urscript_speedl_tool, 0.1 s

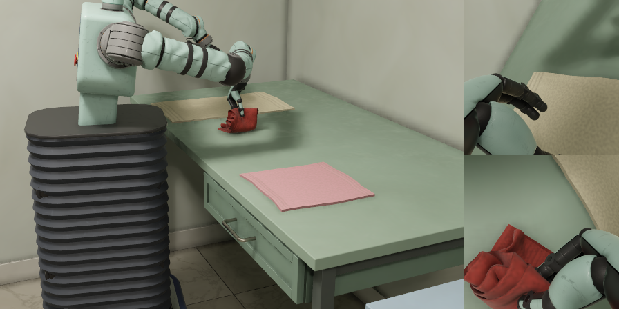R 23 590 2074, 26 87 -42, -44 49 75, 6, tips 12 23 106, 19 40 105, 3 43 106. L -50 512 2340, 0 100 0, -100 0 9, 54, tips 13 -6 104, 18 -73 105, 3 -73 105. Base. Camera 1445, 0 33 94, 100 0 0

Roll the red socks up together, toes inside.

speedl(in_tool([0.007, 0.061, -0.009, 0.67, -0.04, -0.05]), a=5) # right
rq_move(255) # right
set_thumb([0.000, 0.000, 0.000]) # right
set_index([0.000, 0.000, 0.000]) # right
set_middle([0.000, 0.000, 0.000]) # right
speedl(in_tool([0.000, 0.000, 0.000, 0.00, 0.00, 0.00]), a=5) # left
rq_move(84) # left
set_thumb([0.000, 0.000, 0.000]) # left
set_index([0.000, 0.000, 0.000]) # left
set_middle([0.000, 0.000, 0.000]) # left
set_base([0.000, 0.000, 0.00])
